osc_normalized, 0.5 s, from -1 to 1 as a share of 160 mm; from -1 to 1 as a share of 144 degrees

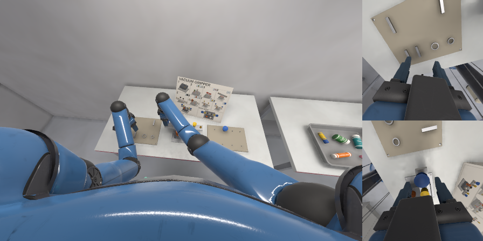R 527 153 160, 0 0 -100, 100 0 0, 62. L 458 384 142, 0 0 -100, -50 -87 0, 59. Base. Head 6 59. Camera 98 8 894, 51 5 -86, 10 -99 0

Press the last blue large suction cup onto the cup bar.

[0.061, -0.692, 0.068, 0.000, 0.000, 0.000, -0.33, 0.000, 0.000, 0.000, 0.000, 0.000, 0.000, -0.25, 0.000, 0.000, 0.000, 0.000, 0.000]
